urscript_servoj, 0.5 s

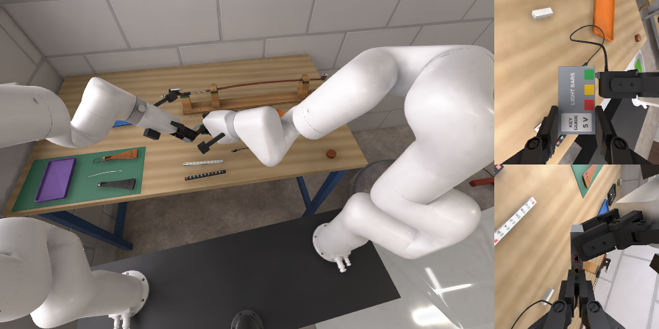R joints 134 -7 -98 152 -10 -27 -92, 465 6 151, 57 59 -57, 40 41 82, 5. L joints -113 0 129 130 54 54 -54, 471 81 138, -4 -67 -74, -57 -60 57, 43. Camera -35 -16 692, 52 -12 -85, -23 -97 0
servoj([2.3363, -0.1233, -1.7162, 2.6498, -0.1765, -0.4754, -1.6128]) # right
rq_move(241) # right
servoj([-1.9656, 0.0046, 2.2475, 2.2683, 0.9344, 0.9433, -0.9398]) # left
rq_move(132) # left

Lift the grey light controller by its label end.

servoj([2.5289, -0.2481, -1.8965, 2.5987, -0.1188, -0.4623, -1.7515]) # right
rq_move(255) # right
servoj([-1.9653, 0.0059, 2.2487, 2.2662, 0.9419, 0.9575, -0.9570]) # left
rq_move(159) # left
